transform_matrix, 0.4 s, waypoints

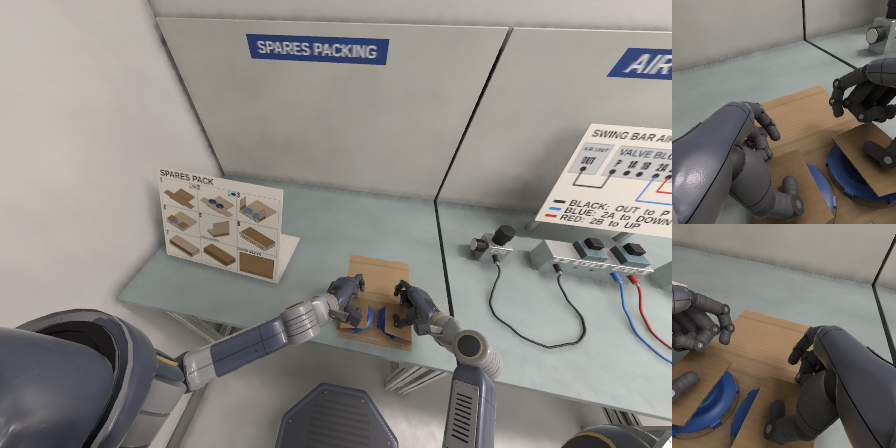R 383 -106 33, 11 54 -83, 99 0 13, 30, tips 16 16 107, 16 78 107, 6 44 74, -10 41 66, -21 39 60. L 381 -17 36, 10 -52 -85, -99 7 -16, 29, tips 16 -17 107, 16 -77 108, 6 -44 75, -10 -40 66, -22 -39 60. Base. Camera 109 13 657, 66 11 -74, 16 -99 0
right matrix: -0.074 0.991 0.113 0.383 0.841 0.001 0.542 -0.106 0.537 0.135 -0.833 0.033; gripper: 0.030; thumb: 0.016 0.016 0.107; index: 0.016 0.078 0.107; middle: 0.006 0.044 0.074; ring: -0.010 0.041 0.066; little: -0.021 0.039 0.060
left matrix: -0.139 -0.985 0.098 0.381 -0.854 0.069 -0.516 -0.017 0.501 -0.156 -0.851 0.036; gripper: 0.029; thumb: 0.016 -0.017 0.107; index: 0.016 -0.077 0.108; middle: 0.006 -0.044 0.075; ring: -0.010 -0.040 0.066; little: -0.022 -0.039 0.060
base: 0.000 0.000 0.000

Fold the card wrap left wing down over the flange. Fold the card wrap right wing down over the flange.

right matrix: -0.076 0.994 0.084 0.394 0.799 0.010 0.601 -0.106 0.597 0.112 -0.794 0.032; gripper: 0.029; ring: -0.010 0.041 0.065
left matrix: -0.375 -0.914 0.153 0.376 -0.875 0.295 -0.383 -0.024 0.305 -0.278 -0.911 0.039; thumb: 0.016 -0.016 0.107; index: 0.016 -0.077 0.107; little: -0.021 -0.039 0.059
base: 0.000 0.000 -0.001
